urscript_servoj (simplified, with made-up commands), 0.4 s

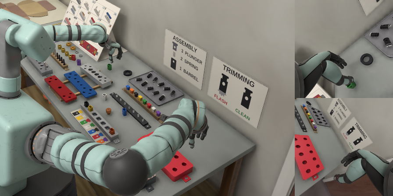R joints 65 126 -54 119 123 -50 21, 452 -425 193, 0 0 -100, 99 17 0, 37, tips 13 14 105, 18 65 105, 3 64 106. L joints 94 54 -81 58 92 -58 51, 745 287 70, 1 0 -100, -100 -6 -1, 36, tips 13 -15 105, 18 -63 105, 3 -64 106. Torso joints 159. Base. Camera -229 -843 934, 59 55 -60, 69 -72 3
right: servoj([1.1354, 2.1905, -0.9381, 2.0767, 2.1517, -0.8661, 0.3750])
right: rq_move(136)
right: set_thumb([0.013, 0.014, 0.105])
right: set_index([0.018, 0.065, 0.105])
right: set_middle([0.003, 0.064, 0.106])
left: servoj([1.6373, 0.9434, -1.4140, 1.0072, 1.6005, -1.0129, 0.8921])
left: rq_move(142)
left: set_thumb([0.013, -0.015, 0.105])
left: set_index([0.018, -0.063, 0.105])
left: set_middle([0.003, -0.064, 0.106])
set_torso([0.159])
set_base([0.000, 0.000, 0.0000])

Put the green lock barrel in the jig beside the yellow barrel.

right: servoj([1.1348, 2.1885, -0.9378, 2.0752, 2.1511, -0.8672, 0.3756])
right: set_index([0.018, 0.065, 0.106])
left: servoj([1.5998, 1.0086, -1.4200, 1.0659, 1.5668, -0.9944, 0.9446])
left: rq_move(143)
set_base([0.000, 0.000, 0.0002])
